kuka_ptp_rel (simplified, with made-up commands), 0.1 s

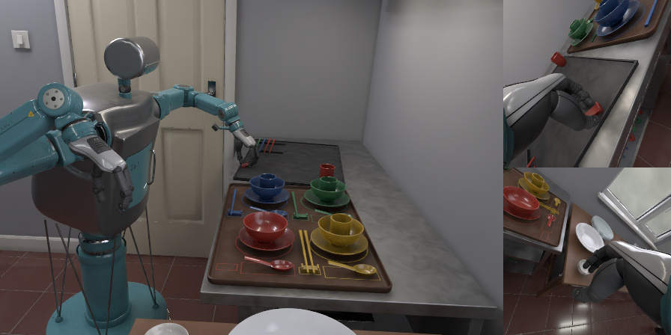R joints 121 115 -63 136 91 -94 38, 330 -467 203, 0 0 -100, 94 -34 0, 48, tips 15 15 124, 21 78 126, 4 78 125. L joints 105 92 -96 128 74 -49 20, 467 347 28, 0 0 -100, -93 37 0, 25, tips 15 -26 125, 21 -66 125, 4 -67 125. Torso joints 157. Base. Camera 731 -1157 553, -15 93 -34, 98 17 3

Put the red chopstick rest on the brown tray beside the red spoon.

R: PTP_REL {A1 0.04, A2 0.08, A3 0.03, A4 0.00, A5 0.05, A6 -0.01, A7 -0.07}
R: GRIP(48.0)
L: PTP_REL {A1 0.03, A2 0.06, A3 0.03, A4 0.10, A5 -0.01, A6 -0.05, A7 0.03}
L: GRIP(13.7)
L: SET_thumb({thumb_x -0.2, thumb_y 4.2, thumb_z -0.7})
L: SET_index({index_x 0.0, index_y -7.0, index_z 0.1})
L: SET_middle({middle_x 1.0, middle_y -8.9, middle_z 0.1})
